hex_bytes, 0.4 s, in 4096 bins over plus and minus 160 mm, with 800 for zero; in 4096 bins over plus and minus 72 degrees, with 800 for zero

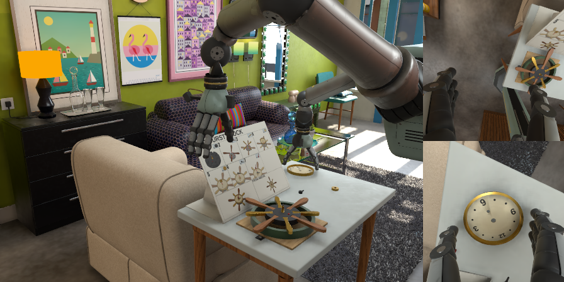R 421 602 1629, 1 100 -1, 95 -1 -31, 126, tips 0 -75 145, 23 73 147, 0 74 147, -23 74 146. L 11 289 934, 0 100 0, 56 0 83, 126, tips 0 76 145, 23 -74 147, 0 -74 147, -23 -74 147. Base. Camera 640, 0 29 96, 100 -1 0

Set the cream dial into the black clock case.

8018038C880080C802000800800800800800800800800800800800800800800800800800800000800800800800800800800800800800800800800800800
